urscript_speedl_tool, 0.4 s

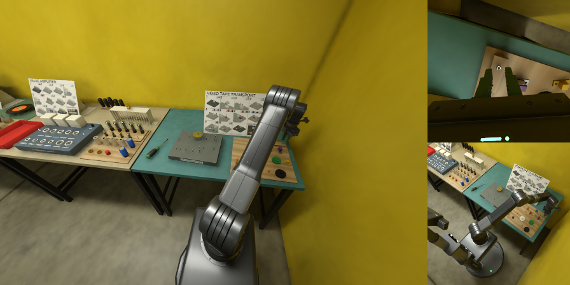R 462 631 687, 0 100 0, 24 0 -97, 22. Base. Head 8 43. Camera 1529, 0 69 72, 100 0 0

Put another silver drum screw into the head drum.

speedl(in_tool([0.001, -0.001, 0.044, 0.00, 0.00, 0.00]), a=5)
rq_move(204)
set_base([0.000, 0.000, 0.000])
set_head([0.00, 0.00])
